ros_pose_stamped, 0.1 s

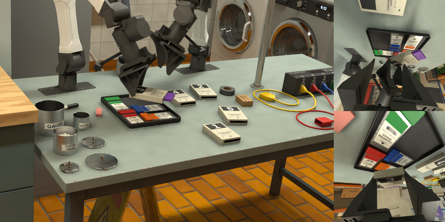R 337 -206 83, 40 34 -85, -64 77 0, 70. L 333 -87 139, -13 -52 -84, 97 -26 1, 72. Camera 1700 -1182 714, -71 59 -38, 60 79 10
right_pose: {position: {x: 0.3371, y: -0.2057, z: 0.0826}, orientation: {x: -0.329, y: 0.903, z: 0.096, w: 0.258}}
right_gripper: {position: 0.0698}
left_pose: {position: {x: 0.3327, y: -0.0865, z: 0.1392}, orientation: {x: 0.762, y: 0.584, z: -0.222, w: 0.174}}
left_gripper: {position: 0.0720}

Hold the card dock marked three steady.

right_pose: {position: {x: 0.3131, y: -0.2076, z: 0.0889}, orientation: {x: -0.391, y: 0.878, z: 0.113, w: 0.252}}
right_gripper: {position: 0.0597}
left_pose: {position: {x: 0.3180, y: -0.0924, z: 0.1416}, orientation: {x: 0.792, y: 0.544, z: -0.229, w: 0.157}}
